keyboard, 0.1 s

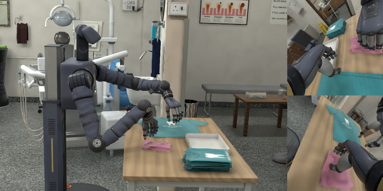R 40 655 1991, 0 100 0, 31 0 95, 44, tips 15 17 124, 21 76 125, 4 76 125, -13 77 121, -28 79 109. L 185 590 2097, 7 99 -12, -46 14 88, 43, tips 15 -18 124, 21 -76 125, 4 -76 125, -13 -76 122, -28 -78 109. Base. Camera 705, 1 21 98, 100 -3 0

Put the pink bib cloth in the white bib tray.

R> f2 w2 q1 L> d1 f1 w1
